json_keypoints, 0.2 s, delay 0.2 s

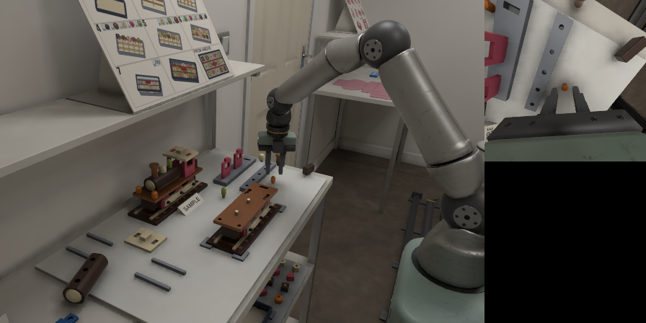R 551 -177 58, 0 0 -100, -87 -50 0, 29. Base. Camera 165 837 591, 40 -81 -43, -89 -46 4
{"arm": {"points": [551.4, -177.4, 178.2, 572.3, -164.7, 58.2, 529.8, -189.3, 58.2]}, "base": [0.0, 0.0, 0.000]}

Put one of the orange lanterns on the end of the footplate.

{"arm": {"points": [551.7, -175.9, 155.8, 572.6, -163.1, 35.8, 530.0, -187.7, 35.9]}}
